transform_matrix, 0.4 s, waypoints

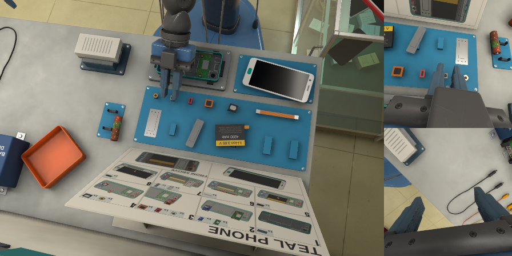R 521 -272 1046, 8 5 -100, 97 -25 7, 94. L 484 125 887, 72 12 -69, 17 -99 0, 18. Base. Camera 698 357 1620, -20 -19 -96, -41 91 -9
right matrix: 0.244 0.966 0.084 0.521 0.967 -0.249 0.051 -0.272 0.070 0.068 -0.995 1.046; gripper: 0.094
left matrix: 0.677 0.167 0.717 0.484 0.112 -0.986 0.124 0.125 0.728 -0.003 -0.686 0.887; gripper: 0.018
base: 0.000 0.000 0.000

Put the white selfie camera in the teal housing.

left matrix: 0.662 0.235 0.712 0.486 0.158 -0.972 0.174 0.128 0.732 -0.003 -0.681 0.884
